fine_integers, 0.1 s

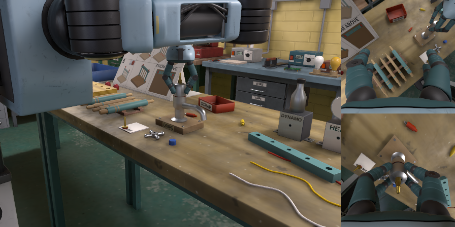R 445 -40 984, 0 0 -100, 71 -70 0, 23, tips 19 -19 131, 19 20 131, -19 19 132, -19 -19 131. L 415 209 1115, 46 -36 -81, -62 -79 0, 112, tips 19 66 131, 19 -66 131, -19 -66 131, -19 66 131. Base. Camera -170 -652 1174, 65 69 -30, 73 -68 1
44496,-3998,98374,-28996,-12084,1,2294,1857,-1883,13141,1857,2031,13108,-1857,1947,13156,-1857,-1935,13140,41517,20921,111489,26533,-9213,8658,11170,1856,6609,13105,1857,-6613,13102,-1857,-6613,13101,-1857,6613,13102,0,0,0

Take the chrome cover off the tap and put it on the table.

44496,-4003,98376,-28998,-12082,0,478,1857,-1783,13041,1857,1831,13008,-1857,1647,13056,-1857,-1735,13040,41515,20928,111486,26534,-9212,8655,11170,1856,6612,13103,1857,-6616,13100,-1857,-6616,13100,-1857,6616,13100,-4,-1,-1
